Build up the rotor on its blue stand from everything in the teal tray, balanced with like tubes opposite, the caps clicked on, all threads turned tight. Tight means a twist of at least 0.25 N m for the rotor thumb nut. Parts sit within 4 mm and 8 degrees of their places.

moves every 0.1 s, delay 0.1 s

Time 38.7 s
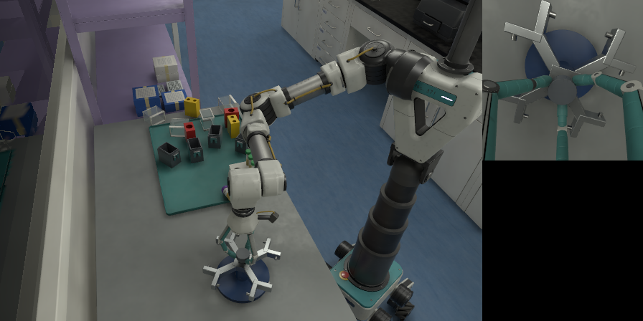C542 R502730404501600500444500417033t500477699i520510698m480511699e514665495

R500498499500568500500e505511498
R500498500501568500500
R500498500501567500500i467485485
R500498500501567500500
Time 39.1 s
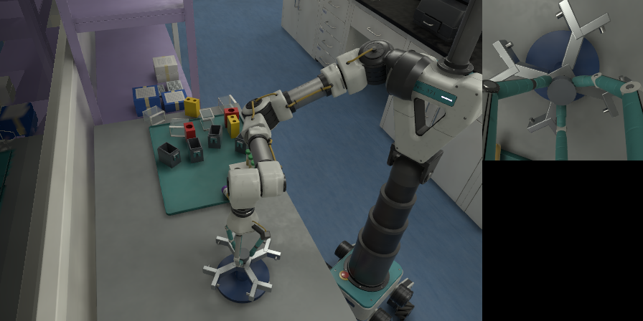C542 R502730404501600500401501484033t500477699i518511698m478510699e516669494

R500498500500567500500i468483486
R500498500500567500500e508514497
R501498500500567500500
R501498500501564500500
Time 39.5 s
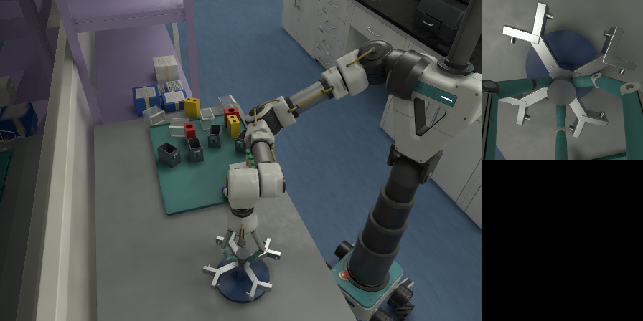C542 R501730404501600499420502560033t500477699i518511698m478510699e519674493

R501498500501545500500t499527491i469483486m535480485
hold
R502498500500507500500
hold
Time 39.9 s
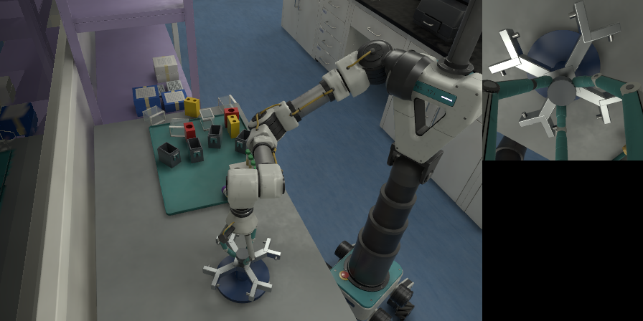C542 R501730404502600500458501591033t500477699i518511698m478511699e521679491

hold
Rt499520494i476486490m527484489
Rt500507498i492495497m509495497
Rt500499500i500501500m499500500
Rt500499500i501501500m499500500
Rt500498500i501501500m499500500
Rt500498500i501501500m499501500
Rt500497500i502501500m497501500
hold
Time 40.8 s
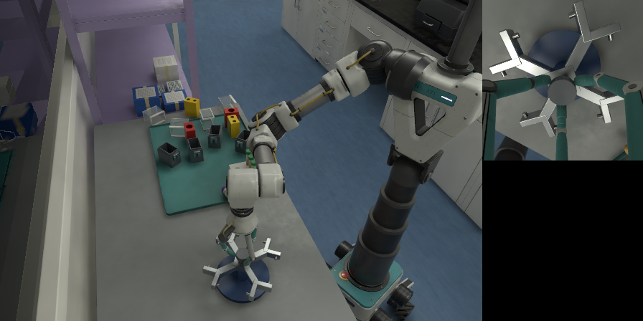C542 R501730404502600499458501591040t500474699i521513699m475513699e522679491

Ri503501500m499501500
Rt500499500i503501500
R501499500500497501500t500499500m501501500
R501499500500478501500t500498500m501501500
R501498500500456501500i501500501e490486505
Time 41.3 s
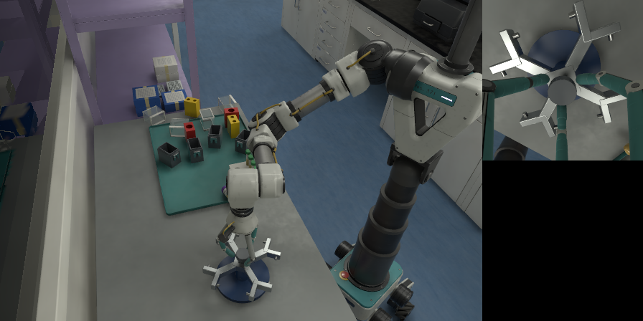C542 R501730404501600499457501590045t500471699i524515699m474514699e521679491

R501498500499440500500
R501498500499435500500
R502499500499434500500
R502499500499433501500
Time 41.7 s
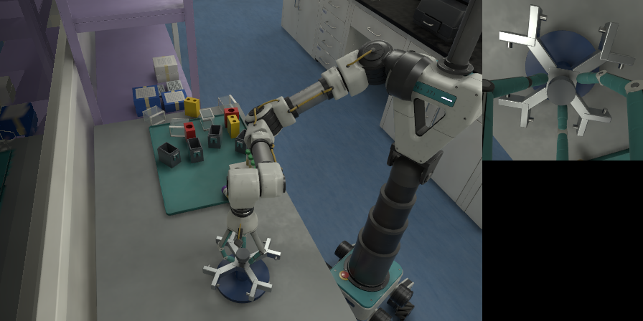C542 R501730404501600499414501550047t500470699i526515700m474515699e518674493

R502499500499433500500e491483504
R501498500499433500500
R501498500500433500500
R501499500499433501500
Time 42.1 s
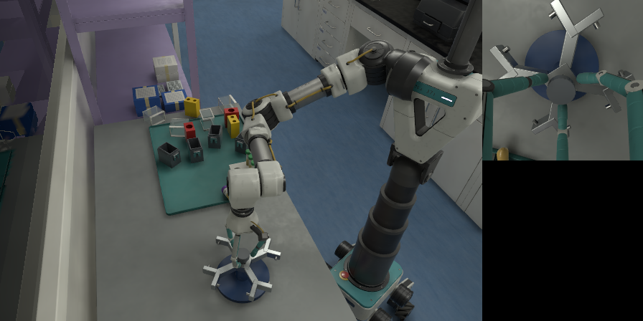C542 R501730404501600499404501473047t500470699i526515700m474515699e515668495

R502499500499433501500
R501498500499433500500
R501499500500433500500e495487501
R501498500500433500500
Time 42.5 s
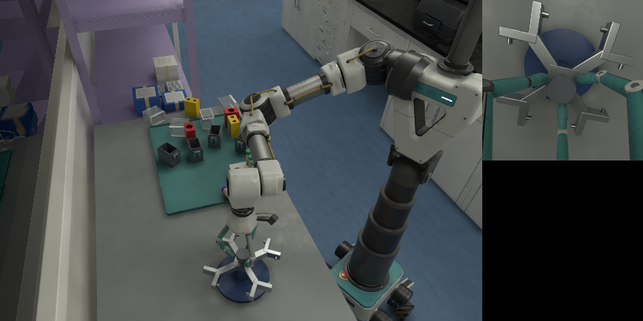C542 R501730404501600499453500412047t500470699i526515700m474515699e514665495

R502499500499433501500
R502498500499433501500
R502499500499433501500
R501499500500433500500e496487501
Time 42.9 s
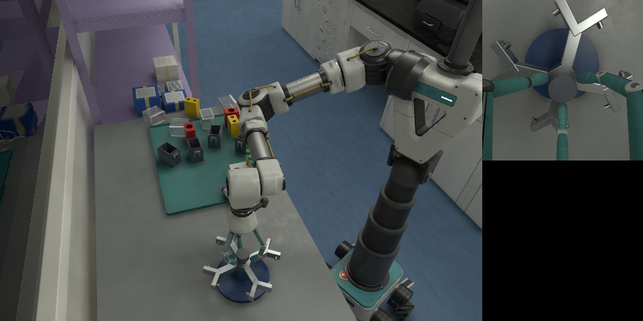C542 R501730404501600499531499405047t500470699i526515700m474515699e512661496

R501498500500433500500
R501498500499433500500
R501499500499433501500
R502499500499433501500
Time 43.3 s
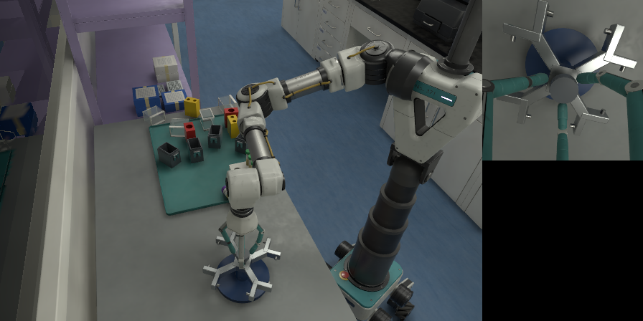C542 R501730404501600500590499457047t500470699i526515700m474515699e511656496

R502499500499433501500
R502498499499433500500
R502499500499432500500e497490500
R501499500499432501500
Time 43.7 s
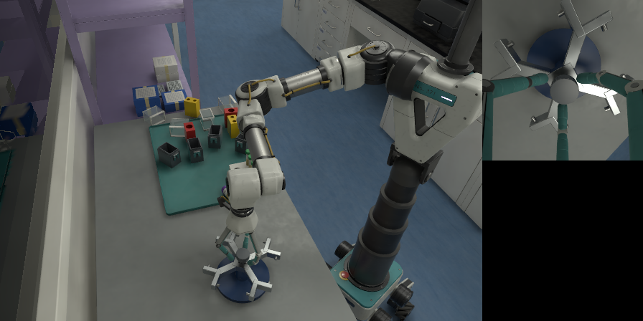C542 R501730404501600499594499535047t500470699i526515700m474515699e510654496

R501498500499433501500
R502498500499437501500
R501498500500456501500
R501499500500477500500
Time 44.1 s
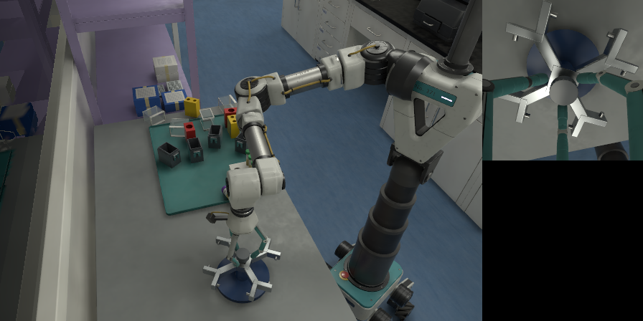C542 R501730404501600499540500592047t500470699i526515700m474515699e509651496

hold
Rt500502501i497498500m502499500
Rt500504501i495497500m504498500
Rt500504500m504498500
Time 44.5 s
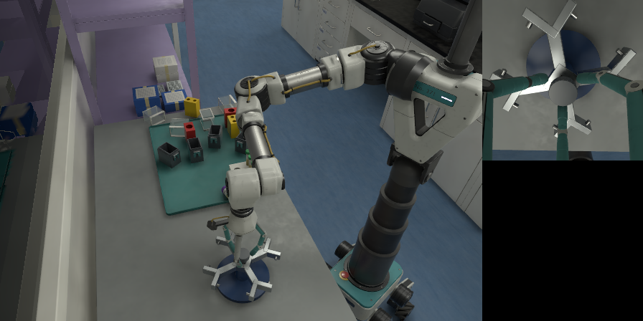C542 R501730404501600500520500598046t500470699i525515700m475514699e509651496

Rt500506500i495497500m504498500
Rt500506500i499500500m499500500
Rt500505500m499500500
Rt500507498i490495497m509495497
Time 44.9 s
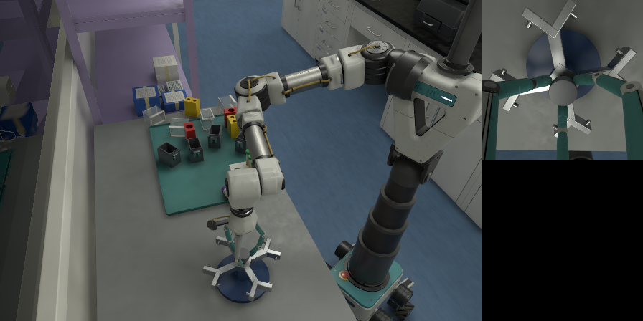C542 R501730404501600500521500598037t500477700i521512700m476513700e509651496

Rt500521492i471483488m529483489
Rt500535485i455473476m545474478
Rt500540482i450471471m550472473
R502498500500503500500t500539483
R502497501500523500500
R502497501500545500500t500537484e500502502
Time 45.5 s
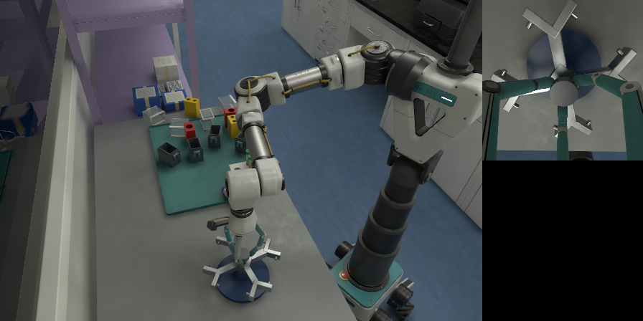C542 R501730404502600500521500598032t500480698i520511699m478513699e509651495

R502497501501561500500i449472472
R502497500501567500500
R502497500501569500500
R502497500501569500500
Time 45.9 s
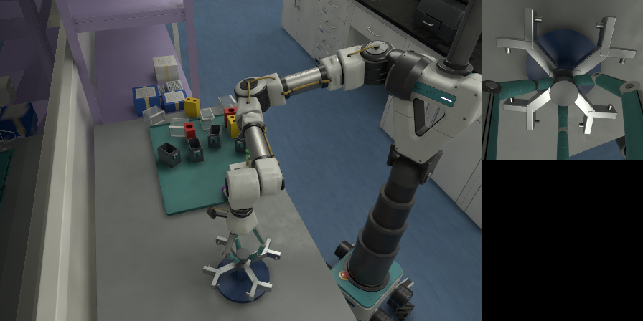C542 R501731404502600500573499568032t500480698i520511699m479513699e509652496

R503497499500569500500
R503497499500569500500e502507500
R503497498501569500500i449473472m548471474
R502497498501569500500
